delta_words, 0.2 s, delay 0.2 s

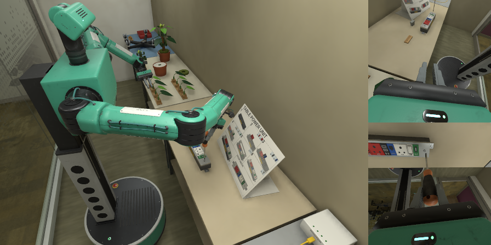R 75 709 784, -43 86 -29, 54 -1 -84, 32. L -282 735 1371, 41 56 -72, -86 -1 -50, 16. Base. Camera 942, -3 62 78, 100 4 0

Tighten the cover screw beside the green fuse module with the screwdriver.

R away 1 ccw 15 close 32 L right 0 B500500500
